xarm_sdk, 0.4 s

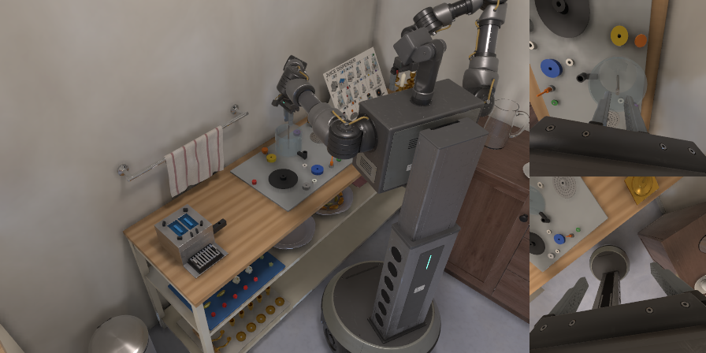R 372 -200 1177, 0 0 -100, 0 -100 0, 110. L 671 182 924, -1 0 -100, 99 14 -1, 24. Base. Camera -889 889 2094, 70 -26 -66, -38 -93 -4
right.set_servo_cartesian([372.4, -200.3, 1176.6, -180.0, 0.0, 0.0])
right.set_gripper_position(850)
left.set_servo_cartesian([670.8, 182.4, 924.1, -179.7, -0.2, 98.1])
left.set_gripper_position(189)
base.move(0.0, 0.0, 0.0)

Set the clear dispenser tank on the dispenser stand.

right.set_servo_cartesian([372.1, -199.4, 1176.9, -180.0, 0.0, 0.0])
left.set_servo_cartesian([671.9, 182.6, 917.3, -179.8, -0.1, 98.0])
